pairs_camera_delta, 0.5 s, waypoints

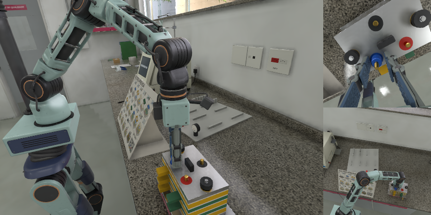R 39 138 503, 6 91 41, 9 40 -91, 34. Base. Camera 498, -7 -91 -41

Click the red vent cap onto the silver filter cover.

position x=+1 y=-58 z=-12 rotation rx=+0.1 ry=+0.1 rz=-0.1 | base forward=+0 left=+0 turn_left=+0.0
